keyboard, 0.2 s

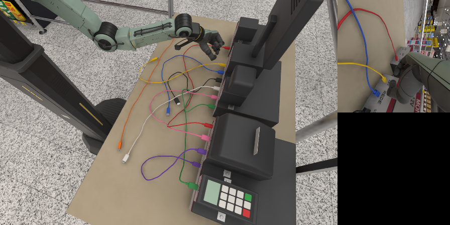R 224 596 628, 62 67 -41, 43 15 89, 8, tips 23 37 128, 24 77 130, 8 52 85, -13 48 76. Base. Camera 679, -4 89 46, 100 5 0

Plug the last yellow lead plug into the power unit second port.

> a18 r8 w4 i3 e7 j3 thumb -1 0 1 middle 0 0 2
